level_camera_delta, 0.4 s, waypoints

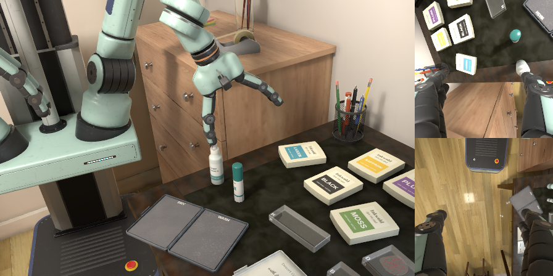R -398 249 562, 0 100 0, 95 0 30, 152, tips 0 -92 177, 15 90 178, -15 90 178. L 47 419 798, 38 92 12, -87 40 -28, 152, tips 0 92 177, 15 -91 178, -15 -91 178. Camera 589, -5 51 86, 100 9 0

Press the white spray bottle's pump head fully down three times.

R501500499 L500494500501500499500t500500500
